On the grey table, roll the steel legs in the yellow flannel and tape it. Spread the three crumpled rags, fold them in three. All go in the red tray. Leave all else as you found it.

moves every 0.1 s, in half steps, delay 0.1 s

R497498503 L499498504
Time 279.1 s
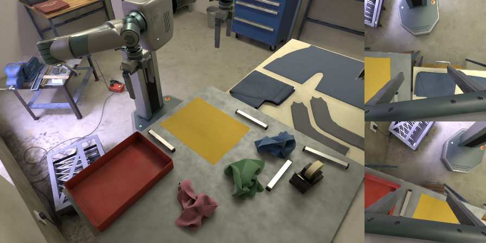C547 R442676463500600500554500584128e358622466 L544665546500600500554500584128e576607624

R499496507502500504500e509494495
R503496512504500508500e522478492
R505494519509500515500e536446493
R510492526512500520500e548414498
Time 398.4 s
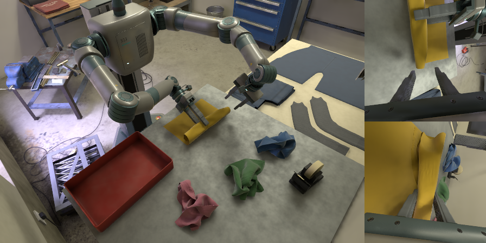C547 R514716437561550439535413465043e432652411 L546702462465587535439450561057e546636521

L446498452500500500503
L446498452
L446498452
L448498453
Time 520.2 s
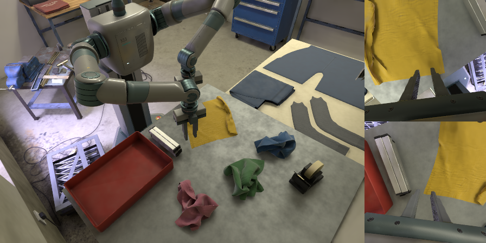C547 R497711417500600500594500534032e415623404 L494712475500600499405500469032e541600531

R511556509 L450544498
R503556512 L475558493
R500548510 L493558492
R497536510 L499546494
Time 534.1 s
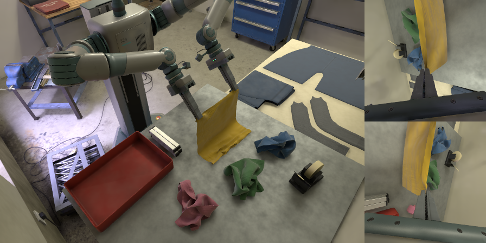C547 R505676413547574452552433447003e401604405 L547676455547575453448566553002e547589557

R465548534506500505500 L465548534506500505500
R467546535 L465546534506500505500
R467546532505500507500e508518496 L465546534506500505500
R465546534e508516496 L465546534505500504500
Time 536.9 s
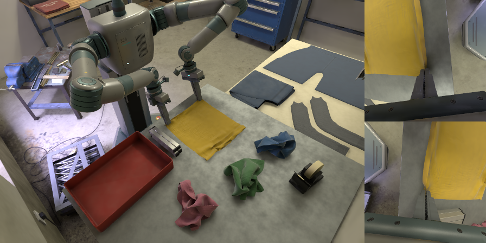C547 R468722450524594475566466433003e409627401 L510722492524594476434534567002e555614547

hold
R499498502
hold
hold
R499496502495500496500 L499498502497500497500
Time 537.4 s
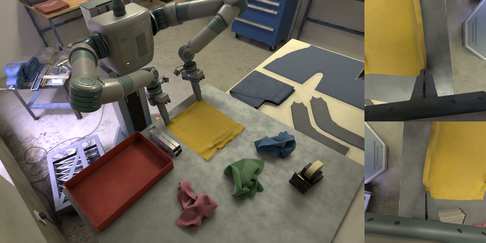C547 R468722450524594476566466433003e409627401 L510722492524594476434534567002e555614547

R499494502492500491500e511500506 L499496502493500492500
R499492502486500486500 L499492502487500487500
R499490502484500482500 L498490499484498482500
R502488501484500482500 L500492497
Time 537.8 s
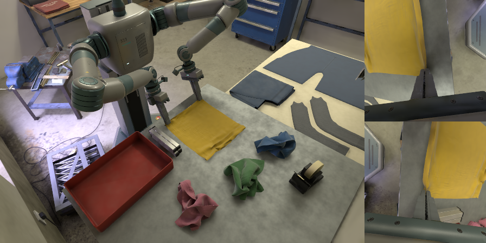C547 R468721450528591471564460435003e410627401 L510721492528592472436540565002e555615546

R502492501487500487500
L500498500497500497500
R499498502 L499498502
hold
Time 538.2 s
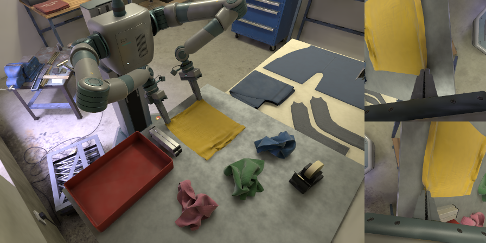C547 R468720450534587465561451438003e414629402 L510721492532589468437545563002e554617543

L499498502
hold
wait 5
R497498500500500500529 L499498502500500500530
hold
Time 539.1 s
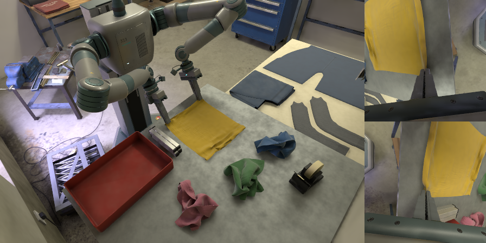C547 R468720450534587465561451438003e414629402 L510721492532589468437546563002e554617543

hold
hold
hold
hold
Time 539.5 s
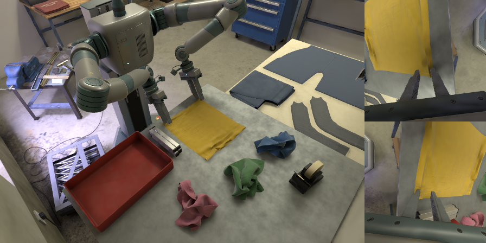C547 R468720450534587465561451438032e413629402 L511721492532589468437546563032e555617544

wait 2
R498490499506500505503 L499492502503500503500
R500480497511500512506 L500484503507500508500
R498464493519500521500 L503470503513500513500e500452536
R498454493526498526503 L506460502516500518500e496440546
R498452490526490526500 L509454502519500521500
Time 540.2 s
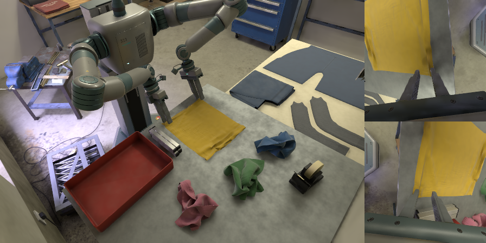C547 R468718449529591470564458436038e410625401 L511719492529591471436541565032e555614546

R497456488520482523504 L512456504519500521500
R495466481511470519500e455468495 L520460503515500517500
R495474478504462514504e460474496 L532468502512500514500
R494480475501456511500 L540472501510500510500
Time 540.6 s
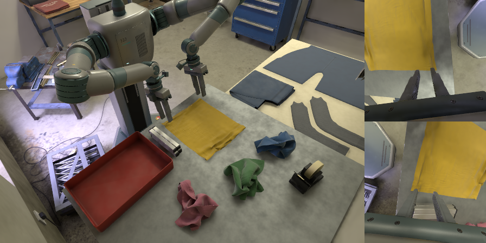C547 R467711447518597483574475438045e401616400 L513712492519596481432527568032e554604555

R493482474501454511504 L544476502508500509500
R491482472500454513500 L546476504507500508500
R491482472500456513504 L547478502507500508500
R491482472498456512500 L549478503509500508500
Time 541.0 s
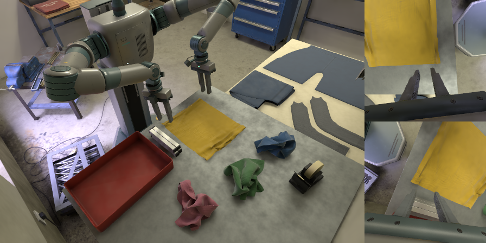C547 R466708442515598488589481459053e394614400 L520708492513598486431519569032e556603563

R491482472500454510504 L549478503509500508500
R491482472500454510500e478494498 L549478503509500508500
R491482472501454511503 L547478502508500506500
R491484472500454513500 L548480498506500505500
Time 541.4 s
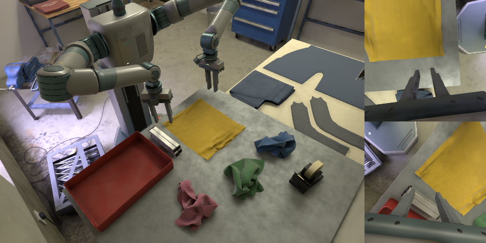C547 R465705437511599492598487483061e389613399 L529704493508599491430512570032e557603568

R493486474500454513500 L549484493505500504500e502504507
R496494473500454510500 L550488489505500504500e503506500
R498504473501454506500 L550490486e503508497
R500512474501456506500 L550492486503500503500e503510493
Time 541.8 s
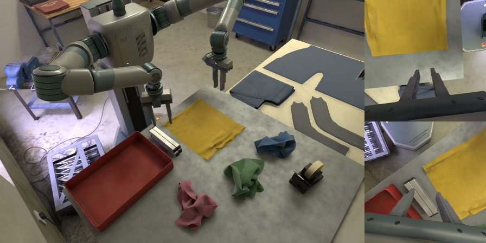C547 R464703433506600495599494510064e387612399 L537702491505600495430507571032e558604571

R500516474502454504500 L550492486503500503500
R502516476501454506500 L550492486503500503500
R502516476503454505500 L550492486503500503500
R503514474503454505500 L550490486503500503500
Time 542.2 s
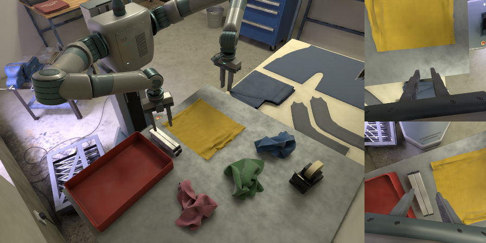C547 R464706428504600498592497539064e386617397 L547700488503600497429504571032e558606570

R503514474503454505500 L548490485503500503500
R502514476502458504500e508514499 L545490485503500503500
R502512478500462503500 L540492489503500503500
R500510484500470503500 L532494492
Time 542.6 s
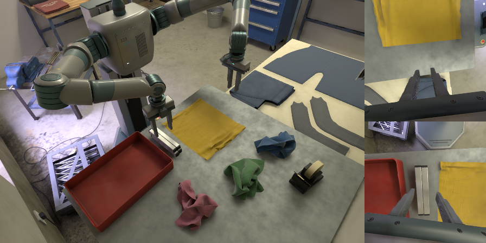C547 R465708424501600500581499559064e386619397 L554699486501600499429502571032e559607568

R500506490500478503500 L524494496
R499504494 L512496497500500500500
R498500499500494500500
hold
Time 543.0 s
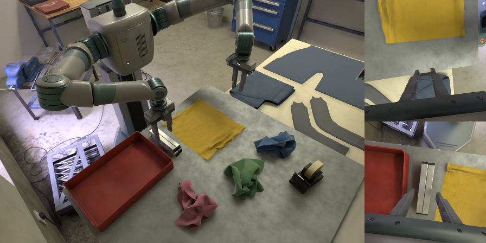C547 R465710421500600501571500570064e387620397 L559699484500600500429500571032e559609567

L500498500
R499498502
hold
R499504502 L499498502
R499514502
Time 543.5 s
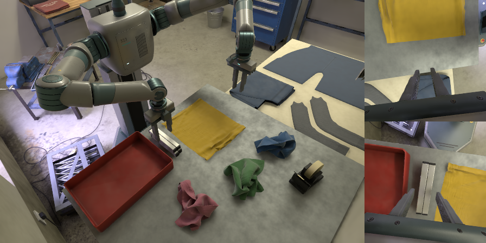C547 R465710421500600501571499570064e386620397 L559699484500600500429500571032e559609567

R500530500499500502497
R500546500
R501554498497498500500
R500554500
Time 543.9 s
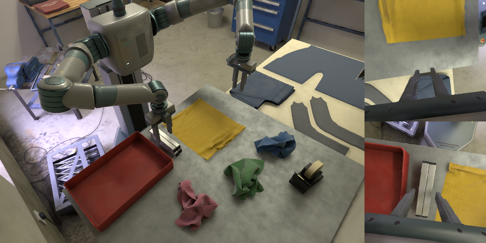C547 R465714421500600500571500570061e388623396 L559699484500600500429500571032e559609567

R500546500
R500534500
R500522500e508512499
Re507502501
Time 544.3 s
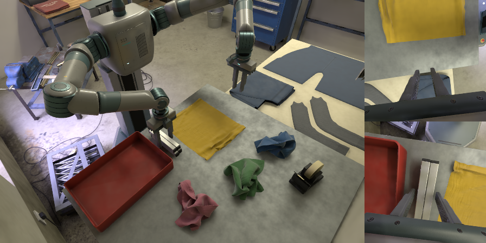C547 R466722421499600500570501571061e389627396 L559699484500600500429500571032e559609567

hold
R499500502
hold
hold
R499498502500500500460
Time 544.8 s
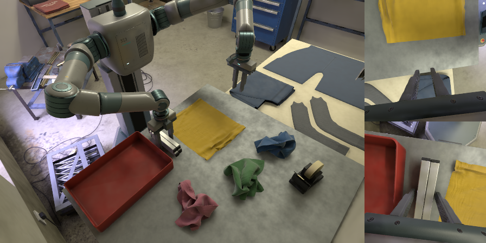C547 R466724421500600500570500571061e390627396 L559699484500600500429500571032e559609567

R499498502500500500460
R499498502500500500460
R499498502500500500460
hold
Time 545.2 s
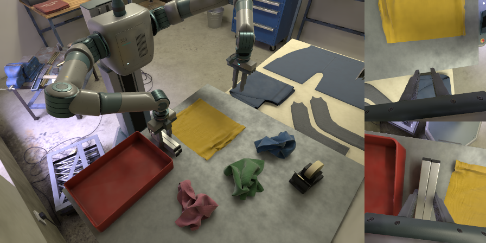C547 R466724421500600500570500571041e390627396 L559699484500600500429500571032e559609567

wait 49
R499494502
R499490502
R499482502
R499474502
R497470503
R497468503
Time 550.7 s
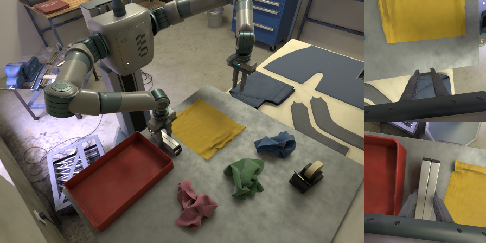C547 R466722421499600500570501571041e390627396 L559699484500600500429500571032e559609567

R499472502
R499474502
R499480502
R499482502
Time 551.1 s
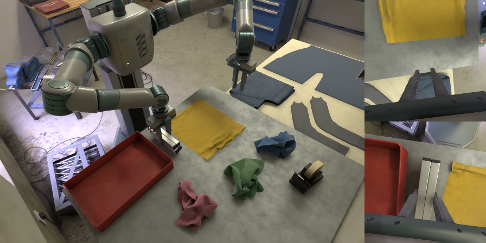C547 R466718421500600500570501571041e389625396 L559699484500600500429500571032e559609567

hold
hold
hold
hold
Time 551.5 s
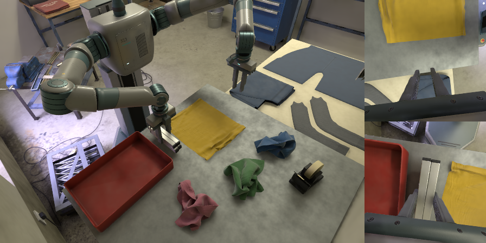C547 R466717421500600500570501571041e388624396 L559699484500600500429500571032e559609567

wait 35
R506494505501504498500
R514492508500510497500
R526488516500518497500
R535488520498524499500
R541486523500530500500
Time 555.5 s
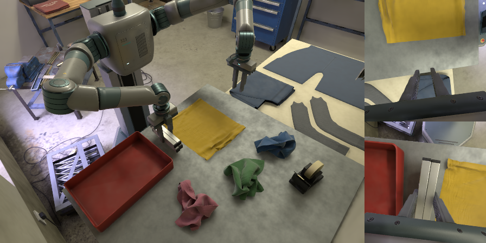C547 R469716422501600500575500566041e390624396 L559699484500600500429500571032e559609567

R542488524500530500500e551490513
R539488521500532500500e544490512
R535490520501530498500e541490513
R529492518500532500500e537496512
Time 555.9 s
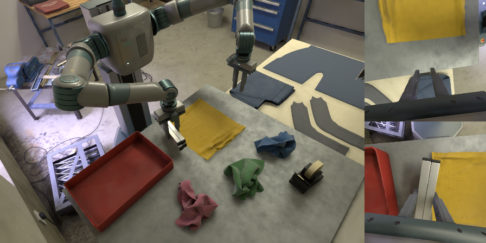C547 R476715425500600500586500552041e398622398 L559699484500600500429500571032e559608567

R527494517500532500500e535500510
R525496517500530500500e531500509
R525496517498530499500
R526496516498530499500
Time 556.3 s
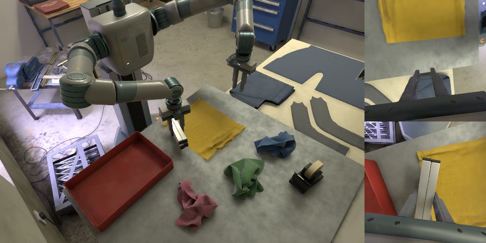C547 R481715428500600500593500536041e404621400 L559699484500600500429500571032e559608567

R526494516498532499500
R526496516500532500500
R525496517501530498500
R526496516501530498500
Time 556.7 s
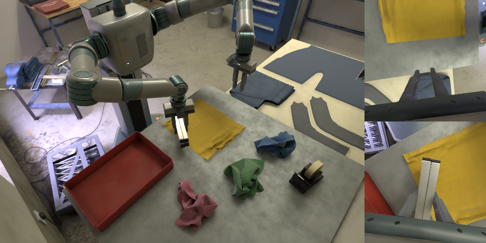C547 R486715431500600499599500516041e410621402 L559699484500600500429500571032e559608567

R526494516501530498500
R525494517500532500500
R525496517500532500500
R525496517500530500500
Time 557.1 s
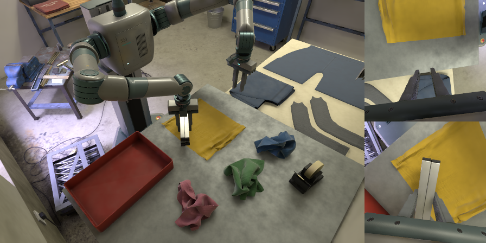C547 R490715433500600500600500500041e413621403 L559699484500600500429500571032e559608567

R526496516500530500500e533496516
R526496516498530499500
R526496516498532499500
R525496517498532499500
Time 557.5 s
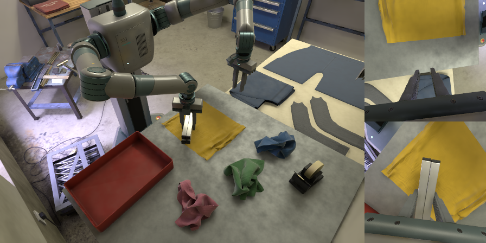C547 R495715435500600500598500482041e418620406 L559699484500600500429500571032e559608567

R524494514500532500500
R524494514500530500500
R524496514500530500500
R526496516500530500500
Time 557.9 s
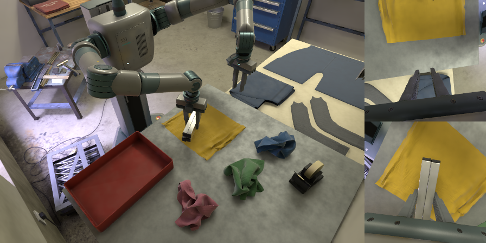C547 R500715438500600499593500462041e424620409 L559699484500600500429500571032e559608567

R525496517501532498500
R525496517501530498500
R525498517500530497500
R526502516498530499500
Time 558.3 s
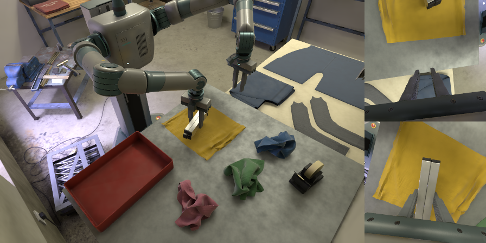C547 R504715440500600500585500448041e428620411 L559699484500600500429500571032e559608567

R529508518500530500500
R532514518500530500500e538508526
R531520519500528500500
R526522516498524499500
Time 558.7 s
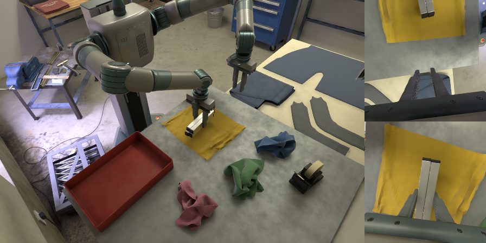C547 R509718443500600500575500434041e433621414 L559699484500600500429500571032e559608567

R518522512498518499500
R509520508
R505516504
hold
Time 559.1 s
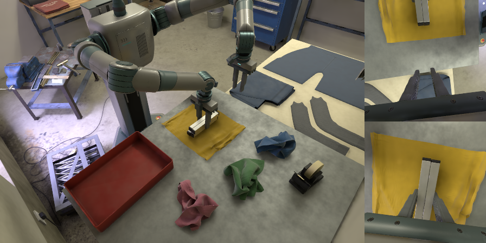C547 R513722445500600499568499427041e438623417 L559699484500600500429500571032e559608567

hold
R497496500
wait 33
R497496500
R497498500
hold
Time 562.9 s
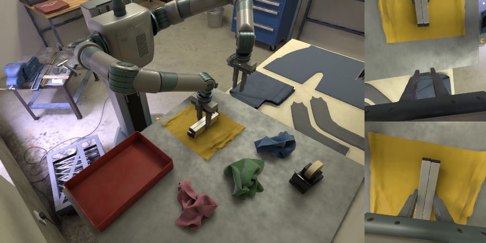C547 R513723445500600499568499427041e439624418 L559699484500600500429500571032e559608567

R497498500
hold
hold
hold
R497496500500500500523
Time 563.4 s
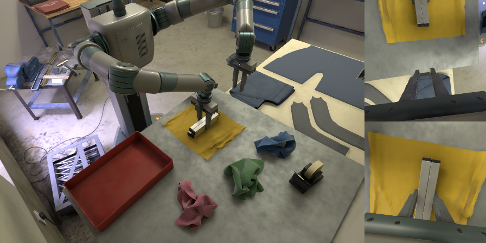C547 R513724445500600499568499427041e438624417 L559699484500600500429500571032e559608567

hold
hold
hold
hold
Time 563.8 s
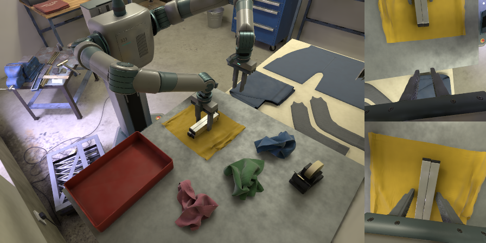C547 R513723445500600499568499427064e438624417 L559699484500600500429500571032e559608567

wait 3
R494498501
hold
R496498499
hold
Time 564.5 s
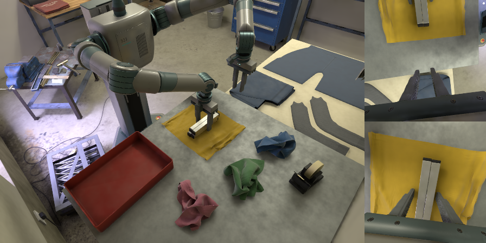C547 R513723445500600499568499427064e438624417 L559699484500600500429500571032e559609567

hold
R497486500 L502500491
R497470500 L506504479500502500497
R497448500 L513508462e495510452
R497436495500500500496 L517512447500504500500
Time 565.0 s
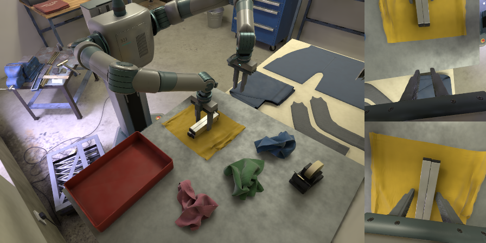C547 R513721445500600499568499427064e438622417 L560699482500600500430500571029e559609564

R497438482 L520514439
R498452465500500500491 L521516435500504500500
R499472448 L520516437
R500486433502502501494 L514518434498504499500
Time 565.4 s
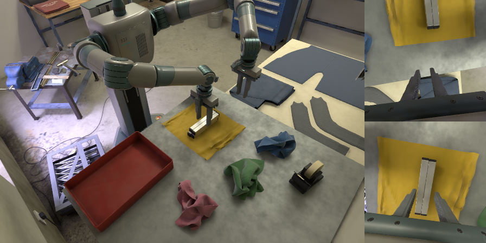C547 R513712442500600499568499427054e436618417 L563701474499600500431499572029e557612556

R499494425 L504520437
R498498419500500500493 L494522437498502499497
R498498419 L486522438
R498498419501500498494 L482522437
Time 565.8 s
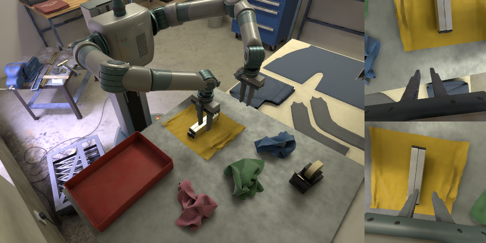C547 R513711431499600500568500426041e432620414 L565705463499600500432499573029e555616545

R500498420 L482524437
R500500420500500500494 L482524437
R500502423 L483526438
R500506426 L484528441
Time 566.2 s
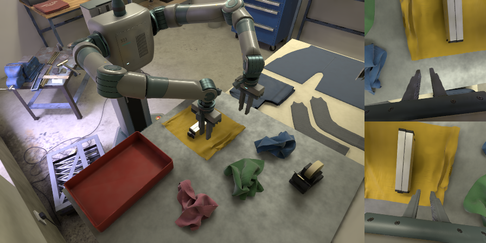C547 R513711417500600501568501427029e430623412 L562709452499600500432499574026e551621535

R503522438 L483536448e469536434
R506538451498502499497 L485542455
R508550465 L486546466
R508552473 L490546474
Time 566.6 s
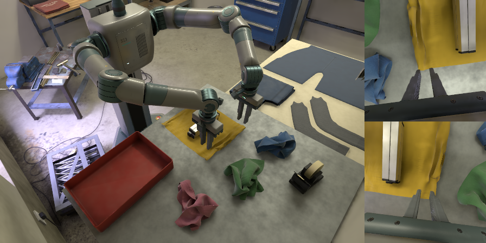C547 R513715405500600501568501426026e431629411 L559716442499600500432499574026e546627523

R508544481 L491538482
R506534487500500500500 L495528491
L495514496
hold
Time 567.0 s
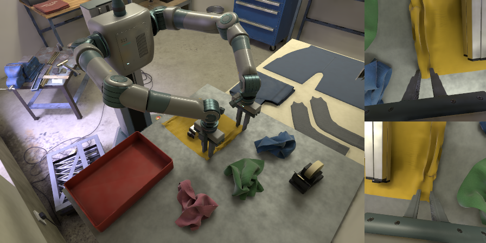C547 R515723401500600500567501426026e433634411 L558723439500600500432500574026e544631520

R499500502 L497500500
Re508500506
hold
hold
